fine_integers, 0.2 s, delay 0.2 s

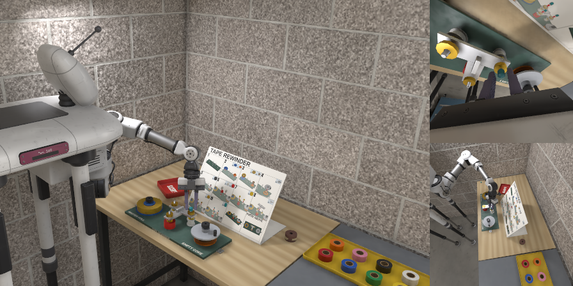R 620 -104 100, -24 -24 -94, 69 -73 1, 26. Base. Camera -472 -1221 996, 69 63 -36, 68 -73 3
61965,-10434,10018,27583,10947,-4759,2556,0,0,0

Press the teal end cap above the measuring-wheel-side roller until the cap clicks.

61947,-10458,10291,27774,11026,-4324,2556,1,1,0
